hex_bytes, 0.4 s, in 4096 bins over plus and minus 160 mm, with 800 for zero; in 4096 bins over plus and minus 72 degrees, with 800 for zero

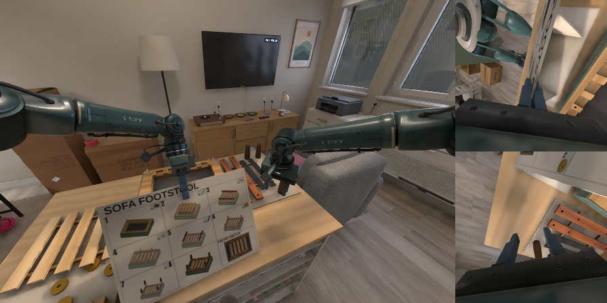R 173 399 399, 7 99 13, -86 -1 51, 50. L -126 347 324, 19 86 -46, -34 50 80, 3. Base. Camera 583, 0 52 86, 100 0 0

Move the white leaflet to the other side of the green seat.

8008008008008008008AA8006F16E17D37FD7FFF5C800800800
